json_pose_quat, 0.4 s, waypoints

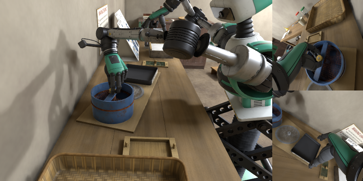R 474 -151 267, 0 0 -100, 100 0 0, 96, tips 15 -12 123, 24 105 124, 6 106 125, -10 40 67, -22 39 60. L 598 202 118, 1 0 -100, 60 -80 0, 19, tips 15 -29 124, 24 -65 125, 6 -62 124, -10 -43 56, -22 -41 51. Base. Camera 391 866 486, 15 -87 -48, -98 -18 2
{"right": {"position": [0.474, -0.151, 0.267], "rotation": [0.000, -0.707, -0.707, 0.000], "gripper": 0.096, "thumb": [0.015, -0.012, 0.123], "index": [0.024, 0.105, 0.124], "middle": [0.006, 0.106, 0.125], "ring": [-0.010, 0.040, 0.067], "little": [-0.022, 0.039, 0.060]}, "left": {"position": [0.598, 0.202, 0.118], "rotation": [0.001, 0.949, 0.314, 0.005], "gripper": 0.019, "thumb": [0.015, -0.029, 0.124], "index": [0.024, -0.065, 0.125], "middle": [0.006, -0.062, 0.124], "ring": [-0.010, -0.043, 0.056], "little": [-0.022, -0.041, 0.051]}, "base": [0.000, 0.000, 0.000]}

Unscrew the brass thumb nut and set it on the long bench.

{"right": {"index": [0.023, 0.106, 0.124], "ring": [-0.010, 0.041, 0.066], "little": [-0.021, 0.039, 0.059]}, "left": {"position": [0.598, 0.204, 0.119], "rotation": [0.002, 0.991, 0.130, 0.005], "gripper": 0.025, "thumb": [0.015, -0.026, 0.124], "index": [0.024, -0.068, 0.125], "middle": [0.006, -0.066, 0.125], "ring": [-0.011, -0.043, 0.056], "little": [-0.021, -0.041, 0.051]}}
